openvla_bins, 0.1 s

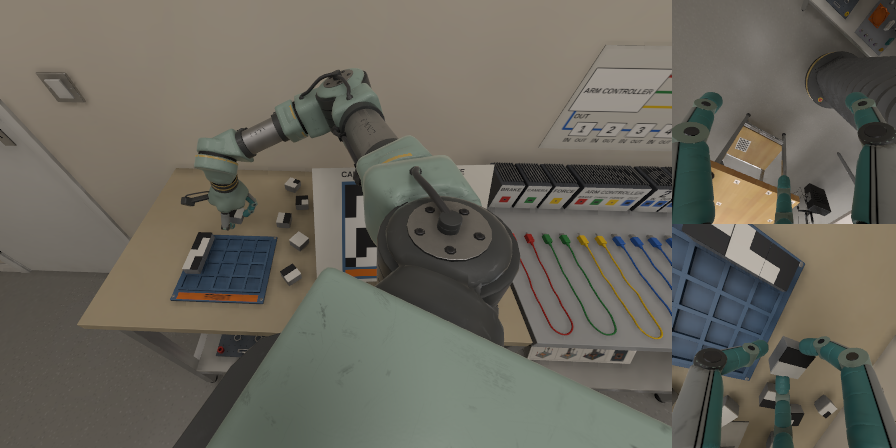R -280 -23 768, -17 47 87, 9 -87 49, 42, tips 0 -29 146, 26 13 146, -27 13 146. L -472 365 36, 0 64 77, 48 -67 56, 142, tips 0 82 147, 71 -41 147, -71 -41 147. Base. Head -62 50. Camera 670, 0 -64 -77

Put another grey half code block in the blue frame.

120 135 124 132 124 130 50 128 128 128 128 128 128 128 128 128 128 128 128 128 128 128 255 128 128 128 128 128 128 128 128 128 128 128 128 128 128
